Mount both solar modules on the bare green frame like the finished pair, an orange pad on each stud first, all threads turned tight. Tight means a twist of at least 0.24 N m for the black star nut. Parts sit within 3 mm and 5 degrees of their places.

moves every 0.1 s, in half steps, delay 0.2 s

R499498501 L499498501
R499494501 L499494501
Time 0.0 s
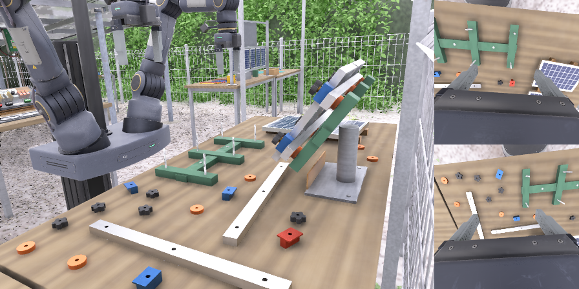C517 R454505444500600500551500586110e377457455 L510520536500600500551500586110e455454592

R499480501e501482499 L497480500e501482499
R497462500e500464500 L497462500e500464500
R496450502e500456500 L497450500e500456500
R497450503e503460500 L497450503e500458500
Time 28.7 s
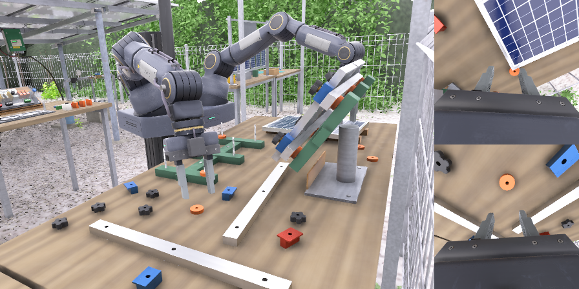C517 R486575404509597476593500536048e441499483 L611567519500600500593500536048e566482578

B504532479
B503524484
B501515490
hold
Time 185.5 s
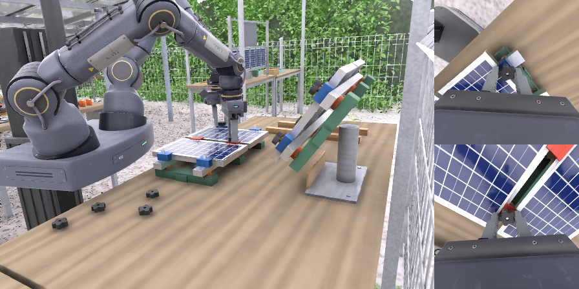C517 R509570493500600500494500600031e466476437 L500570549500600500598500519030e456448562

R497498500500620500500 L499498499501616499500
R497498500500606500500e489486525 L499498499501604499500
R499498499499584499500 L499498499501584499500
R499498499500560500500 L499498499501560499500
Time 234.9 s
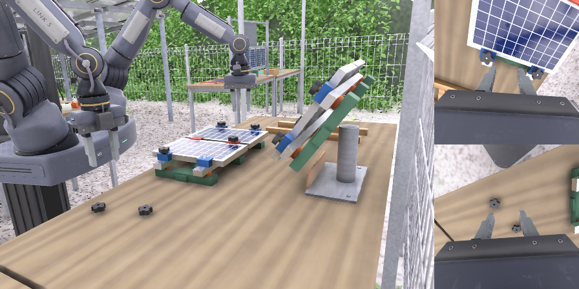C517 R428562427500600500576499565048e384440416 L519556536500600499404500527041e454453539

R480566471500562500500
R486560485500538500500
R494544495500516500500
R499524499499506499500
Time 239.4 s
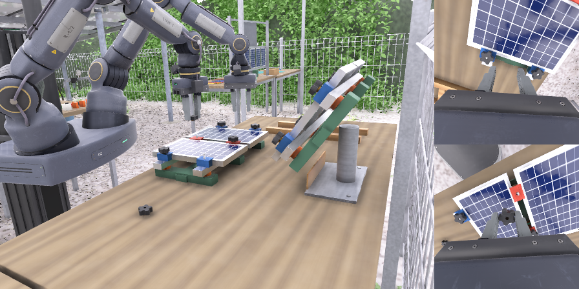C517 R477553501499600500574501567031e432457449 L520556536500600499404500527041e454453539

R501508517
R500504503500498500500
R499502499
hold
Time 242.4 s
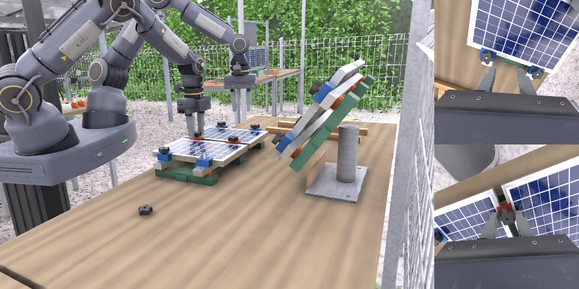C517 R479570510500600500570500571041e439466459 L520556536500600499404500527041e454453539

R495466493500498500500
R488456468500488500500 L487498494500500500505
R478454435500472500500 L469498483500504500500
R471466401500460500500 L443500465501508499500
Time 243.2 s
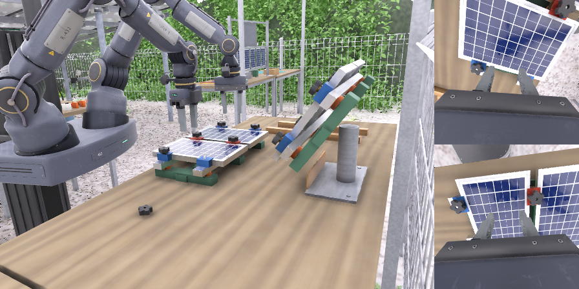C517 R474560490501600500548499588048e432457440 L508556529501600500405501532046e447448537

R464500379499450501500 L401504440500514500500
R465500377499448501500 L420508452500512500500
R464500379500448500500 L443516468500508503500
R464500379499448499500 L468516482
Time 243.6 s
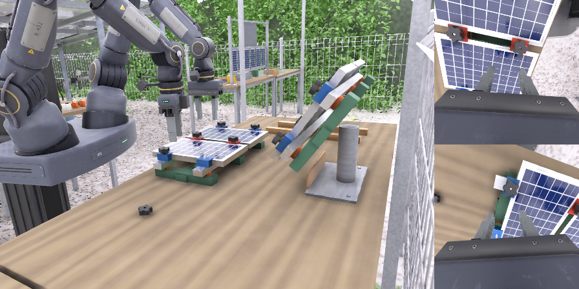C517 R466560464500600501511499599048e421453420 L486557515501600500409500541046e435442534

R466500383499448499500 L488510495
R464508381499448501500e438504447 L497504500
R466522386499450501500e452514451
R471546404497458500500e477522457
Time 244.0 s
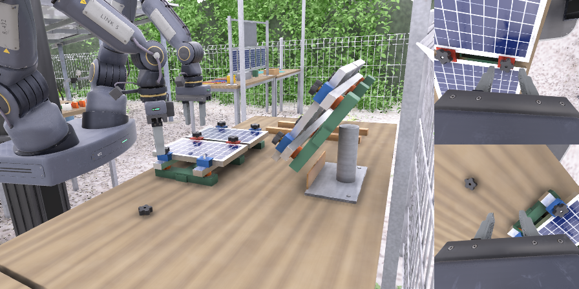C517 R459560437501600501472499596048e406452406 L478561510500600501411499545046e434441532

R480570433499470499500e508534461
R487574461500482500500
R493562481
R498538496499498499500
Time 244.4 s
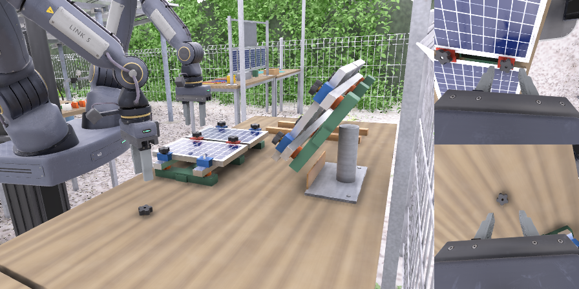C517 R454567417500600500446500584048e401456396 L478561510499600501411499545046e434441532

R499520501
R499506501
hold
hold
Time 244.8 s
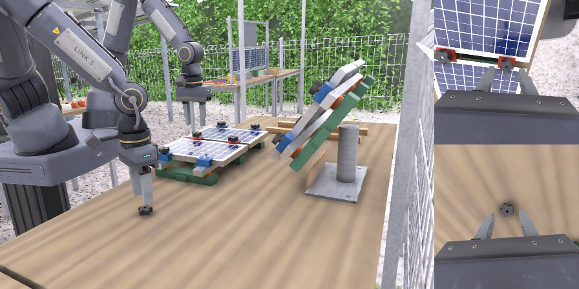C517 R453580413500600501440500580048e405462393 L479561510499600501411499545046e434441532

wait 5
R500498503 L497500503
hold
hold
hold
R497510503 L500510503499500499500
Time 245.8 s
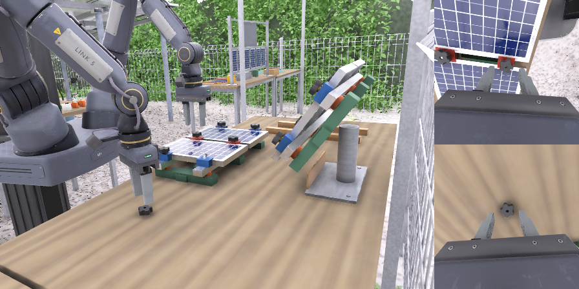C517 R453580413501600500441500580048e406462393 L478561510499600501411499545046e434441532

R497522503499500501500 L500522503
R499528501 L500530503
R499530501 L499532501
R499526501 L497526503499502499500
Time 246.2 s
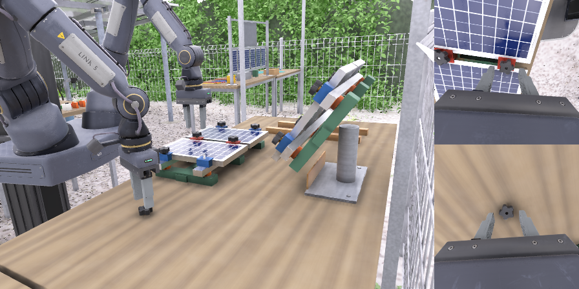C517 R453583413500600500441500580048e408463393 L479564510500600500410500545046e435442531

R499516501500502500460 L497518503500502497460
R499506501500502500460 L499508501500500500460
R499502501500500500460 L499502501500500500460
hold
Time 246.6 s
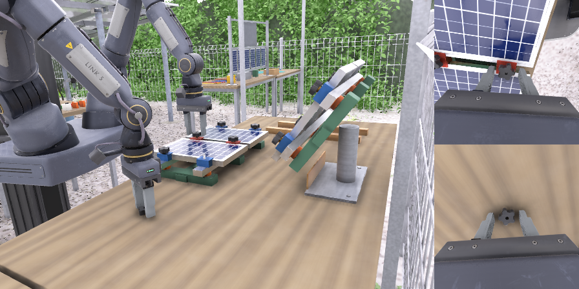C517 R453588413500600500441500581048e412466392 L479569511501600500411501545046e439445529

R499498501500500500460
L499498501500500500466
R499496501
R500482506500494500500
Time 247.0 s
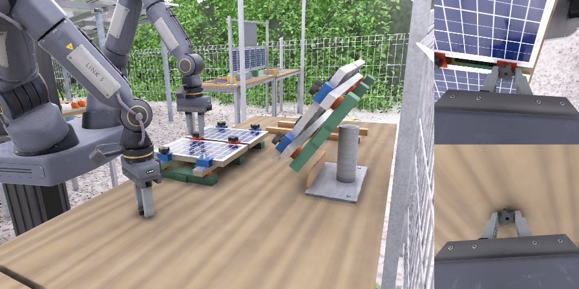C517 R453588413499600500441500581031e412467392 L479570511501600500411500545031e439445528

R508466512500482500500
R520458526500460500500
R532456542500440500500
R541456550500428500500
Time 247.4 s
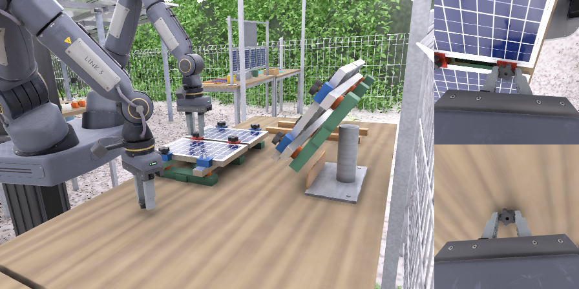C517 R454584415499600500433500575031e410465393 L479570511501600500411500546030e439445528

R544456553500424500500
R542456554501420499500e520512502
R541456553501422499500e521514500
R544454553500420500500e526514507
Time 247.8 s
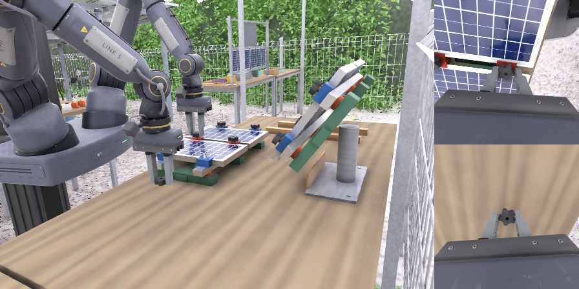C517 R462575424499600500407499536031e412464394 L479570511500600500411500546030e439445528

R541456553500422500500e530516511
R542456554501422499500e532516513
R542456554501422499500e536518514
R542454554500420500500e538518518
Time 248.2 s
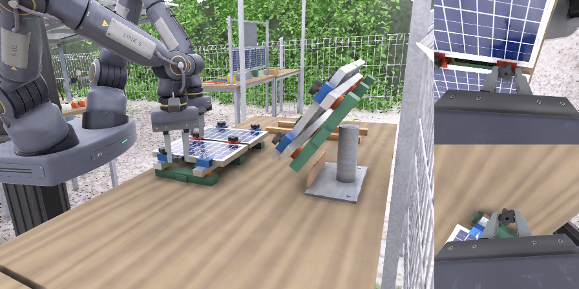C517 R472566436499600500403499476031e418467396 L479570511500600500411500546030e439445528

R541456550499422499500e538518521
R536462546500430500500
R532468539500440500500
R524484533501454499500
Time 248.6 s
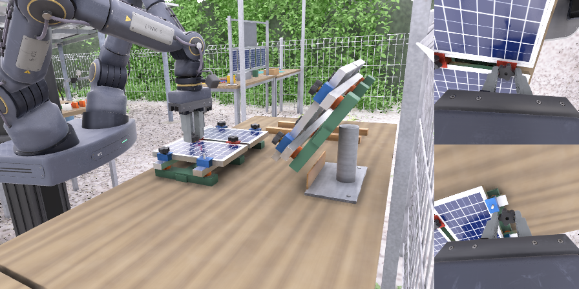C517 R482555449500600500438500421031e425471400 L479570511500600500411500546030e439445528

R515500522501470499500
R506506511500484500500
R500504503
hold
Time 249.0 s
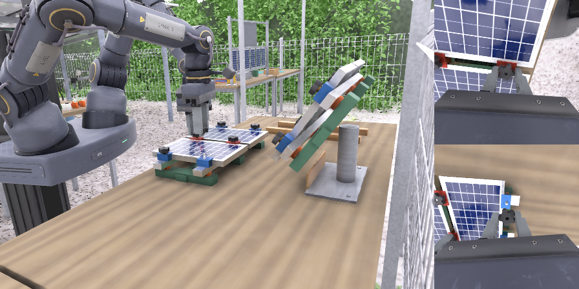C517 R487553455499600500465500406031e431474403 L479570511500600500411500546030e439445528

hold
hold
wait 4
R499518501500500497500
R500538500
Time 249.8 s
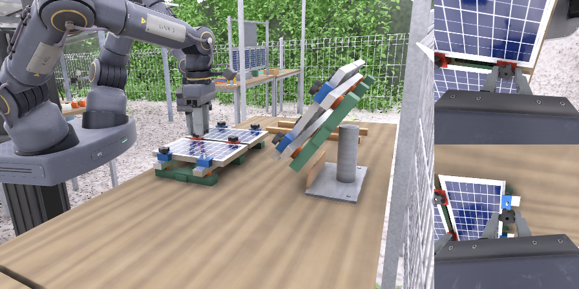C517 R487553455499600500466500406031e432475404 L479570511500600500411500546030e439445528

R500546500
R499544501
R499534501
R497524500
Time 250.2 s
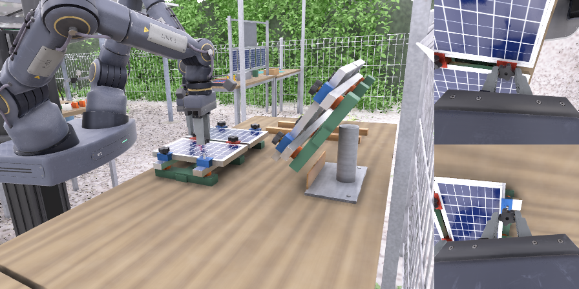C517 R487561455500600500466500406031e433477403 L479570511500600500411500546030e439445528

R497520500e505518494
R499518501
R499516501
R500512500
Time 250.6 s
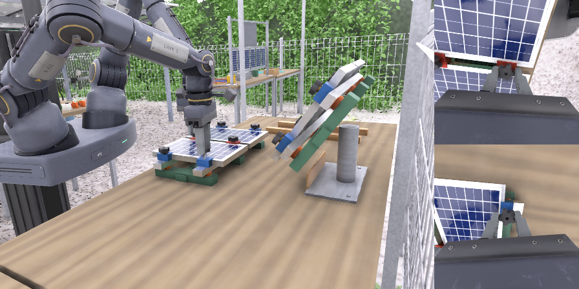C517 R487566455500600500466500406031e435480403 L479570511500600500411500546030e439445528

R499506501
R499502501
R499498501
hold
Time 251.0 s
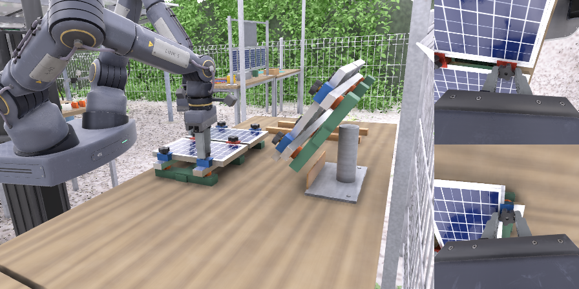C517 R487570455500600500466500406031e436482403 L479570511500600500411500546030e439445528

R499498501501508499500 L500498500500508500500
R499498501501546499500 L500498500500548500500
R500498500501588499500 L499498501500590500500
R500498500501608499500 L499498501500610500500
R500498500501612499500e499482516 L499498501501616499500
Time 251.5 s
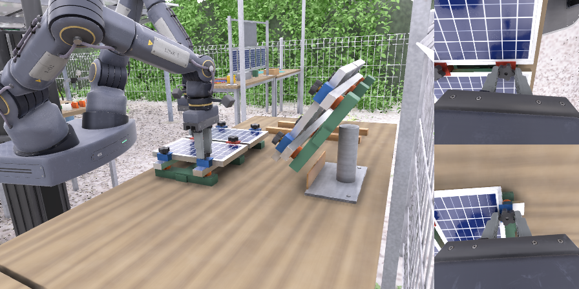C517 R487570455500600500444500417031e436481404 L479570511500600500425500566030e440445530

R500498500501610499500 L499498501501614499500
R500498500501610499500 L499498501501614499500
R500498500501612499500 L499498501500614500500
R499498501501612499500 L499498501503614500500
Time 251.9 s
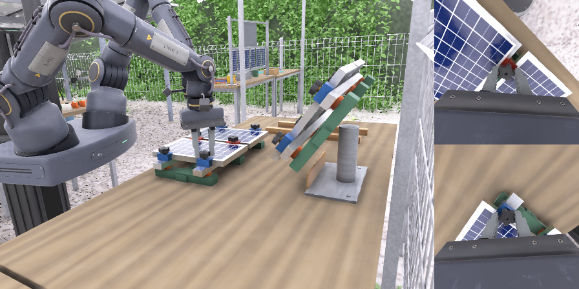C517 R487570455500600500401500486031e435476407 L479570511501600500502500600030e444446538

R499498501501610499500e500482518 L499498501501614499500
R497498500501610499500 L499498501501614499500
R497498500501610499500 L499498501501612499500
R497498500501612501500 L499498501501614499500
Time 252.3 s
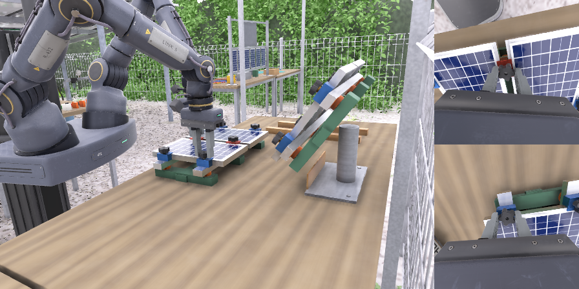C517 R487570454501600500424500565031e434471412 L479570510501600499578500563030e447448546

R497498500501612501500 L499498501501616499500
R499498501500610500500e498484526 L499498501501614499500
R499498501500612500500 L499498501501616499500
R499498501501612499500 L499498501501616499500
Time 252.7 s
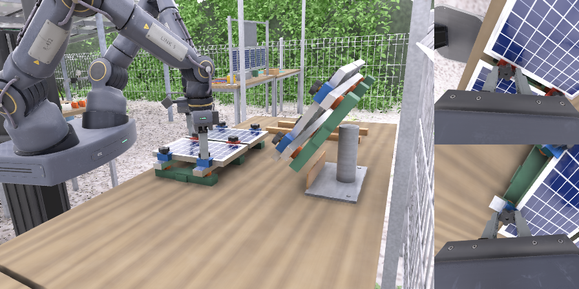C517 R487570454501600500498500600031e434466418 L479570510500600499598500482030e451451553

R499498501501612499500 L499498501501616499500
R499498501501612499500 L500498503501614499500
R497498503501612499500 L500498503501614499500
R497498503501610499500e500490530 L500498503500614497500
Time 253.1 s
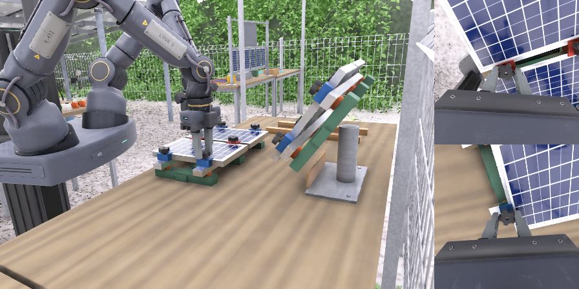C517 R487570454500600500566500575031e433462425 L479570510500600499558500418030e454454559

R499498501501612499500 L500498503500616497500
R499498501501600499500 L500498503501604499500
R499498501501562499500 L501498501501566499500
R499498501500524500500
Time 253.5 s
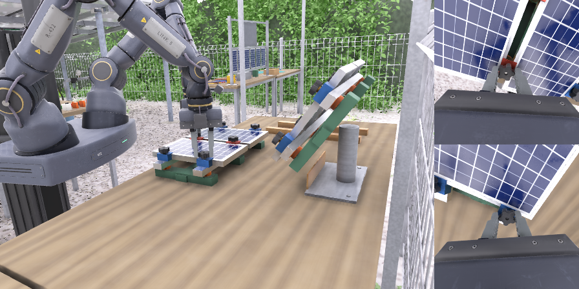C517 R487570455500600500600500491031e432459433 L478570510500600500466500406030e456458564

hold
L501498501500500497500
hold
hold
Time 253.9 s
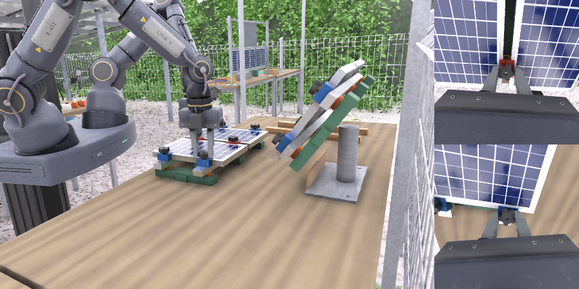C517 R487570455500600500596500472031e432458436 L478570510500600500448500415030e457460566

L499498501500500500500
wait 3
R499498501500500500512 L499498501500498500512
hold
hold
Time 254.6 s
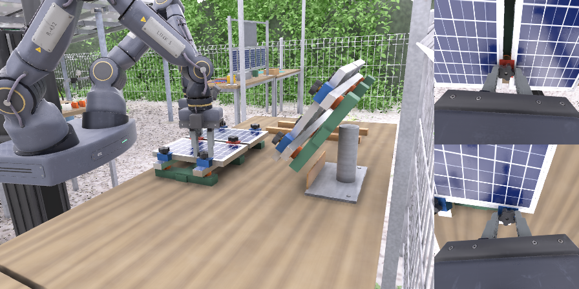C517 R487570455500600500596500472031e432458436 L478570510500600500447500415030e457460566

hold
hold
hold
R499500499500496500500 L497500497500496500500
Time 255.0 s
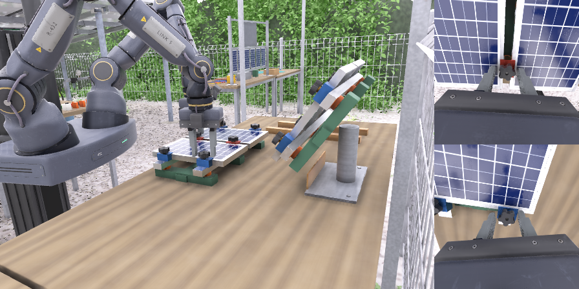C517 R487570455500600500596500472043e432458436 L479570511500600500447500415042e457460566

R499500499500460500500 L499500499501458499500
R501498499500416500500 L500498503501412499500
R501498499500392500500 L499498501500390500500
R499498499500384500500 L497498500499384499500
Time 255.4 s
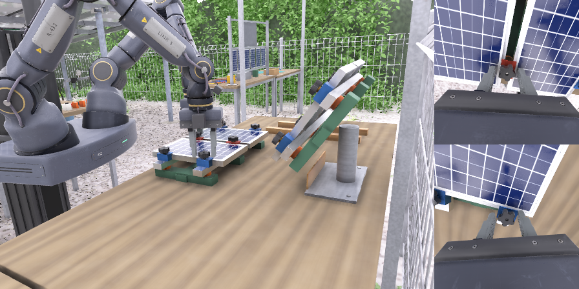C517 R487570455500600500600500493043e432458435 L479570511500600500467500406042e457459565

R497498500499384499500 L497498500500386500500
R497498500499384499500e504520460 L496498499499384501500
R497500500500386500500 L497498497499386499500
R497500500500386500500 L497500500500384500500
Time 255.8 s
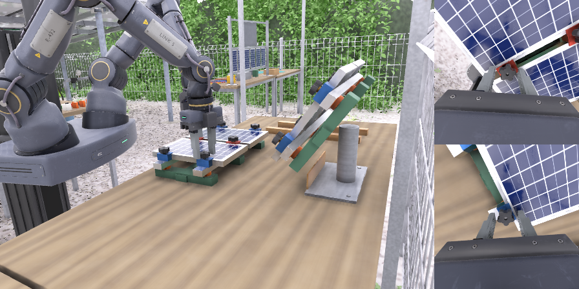C517 R488570455501600500576500565043e433461427 L479570511500600500542500409042e454455560

R496498502500386500500 L497498500499386501500
R496498502500382500500 L497498500500384500500
R497500500500382500500 L499498499500382500500
R499500499500382500500e505528467 L499500499500382500500
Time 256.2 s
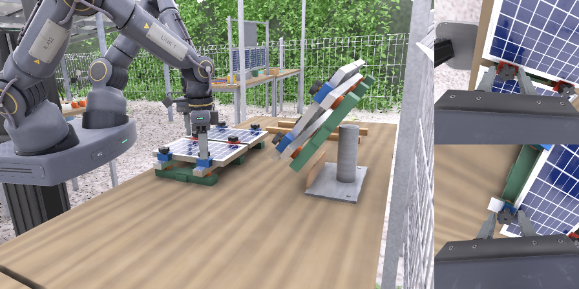C517 R487570455501600500490500599043e434465419 L479570511500600500599500484042e451451554

R499498499499382499500 L499498499499384499500
R496498499499384499500 L499498499500384500500
R496498502500384500500e504528471 L499498499499382501500
R499500499500386500500 L499500499499386501500
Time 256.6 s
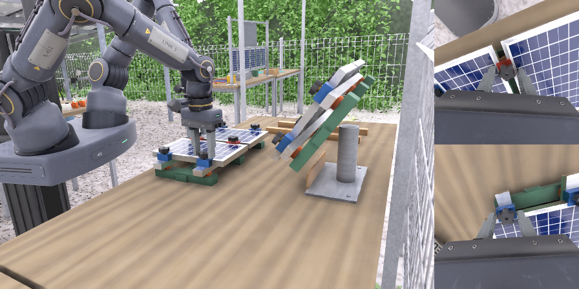C517 R487570455501600500423500564043e434470413 L479570510501600500582499557042e448448547

R499500499499384499500 L500500500500384500500
R497498500499384499500 L499498501500384500500
R497498500500386500500e503528479 L499498501499386499500
R500500500500388500460 L499500501499390499460
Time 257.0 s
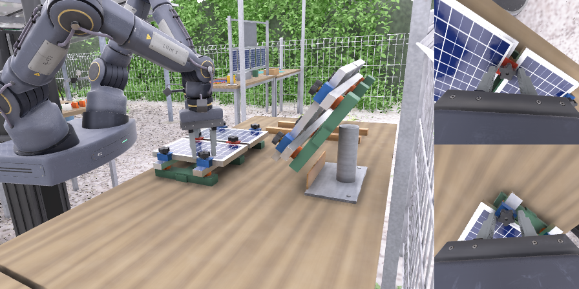C517 R487570455501600500405501470043e435476407 L479570510500600500495500600042e445446539

R500498500499424499460 L500500500500426500460
R499498501499468499460 L497498500500470500460
R497498500500494500467 L496498502500496500500
L500498500500500500490
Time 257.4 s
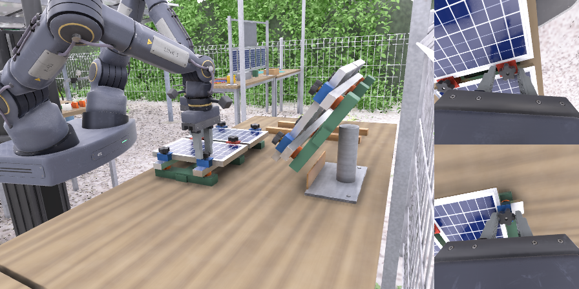C517 R487570454501600500442501419033e435480404 L479570510501600500437500577042e441445532

R499498501500502500500 L500498500500500500490
R499498501500504500500 L499498501500504500490
R499498501500540500500 L497498500500540500500
R497500503500586500500e501488511 L497498500500586500500
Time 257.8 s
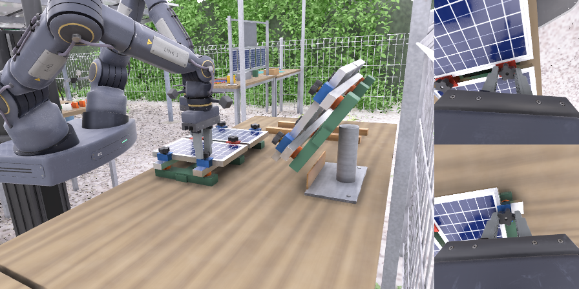C517 R487570454501600500444500417031e435480404 L479570510501600500435500576030e441445532

R497500503500610500500 L497498500500610500500
R497500503500616500500 L497498500500616500500
R497500503500616500500 L497498500500616500500
R499500501501616499500e498480520 L497498500501616499500
